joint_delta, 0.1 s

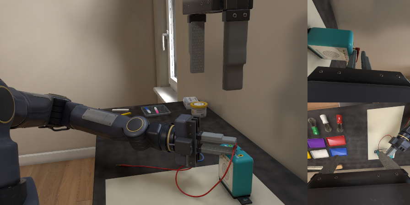R joints -33 33 7 72 -19 89 42, 445 8 316, 0 0 -100, 0 100 0, 110. L joints 77 89 72 114 -55 -7 -147, 559 182 115, 82 -57 0, 0 0 100, 13. Torso joints 495. Camera 310 -333 379, 16 95 -28, 98 -18 -5

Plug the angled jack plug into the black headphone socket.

L513502503508495506501501
